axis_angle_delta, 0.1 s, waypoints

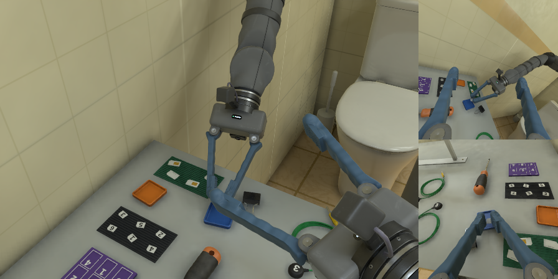R 494 250 41, 12 79 -60, 99 -15 1, 11. L 417 398 258, 66 -75 -7, -68 -64 36, 124. Camera 423 743 568, 14 -77 -63, -99 -17 -1

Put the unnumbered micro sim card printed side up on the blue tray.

right position: -0.2 1.3 -0.6; rotation: -0.89 0.18 0.42 2.3; gripper: 0.9
left position: 0.0 0.0 0.0
